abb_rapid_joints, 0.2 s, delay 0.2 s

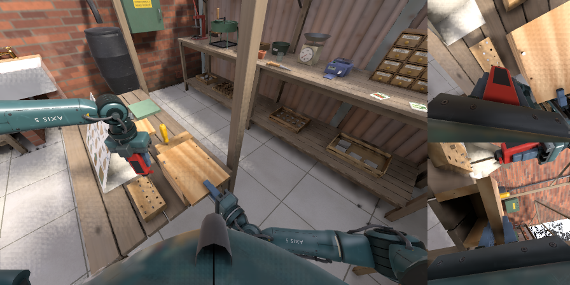R joints 29 33 -89 103 -79 -43 26, 404 24 129, 78 63 0, 0 0 100, 18. L joints 101 53 -114 107 -87 74 -128, 441 250 216, -1 -1 -100, 1 -100 1, 42. Torso joints 478. Base. Head 0 44. Camera 112 0 630, 72 0 -70, 0 -100 0
T_ROB_R: MoveAbsJ [28.7,33.1,-89.3,102.8,-78.7,-43.0,25.8], vmax, fine, tool0;
T_ROB_R: g_MoveTo 17.7;
T_ROB_L: MoveAbsJ [101.5,53.2,-113.9,106.6,-86.6,73.9,-128.4], vmax, fine, tool0;
T_ROB_L: g_MoveTo 41.8;
Set_torso [478.3];
Set_base [0.0,0.0,0.0];
Set_head [0.0,44.0];

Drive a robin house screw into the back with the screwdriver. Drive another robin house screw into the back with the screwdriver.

T_ROB_R: MoveAbsJ [28.7,33.2,-89.2,102.9,-78.0,-42.8,25.2], vmax, fine, tool0;
T_ROB_R: g_MoveTo 0.0;
T_ROB_L: MoveAbsJ [101.2,53.6,-114.0,107.3,-87.0,73.7,-127.9], vmax, fine, tool0;
T_ROB_L: g_MoveTo 31.8;
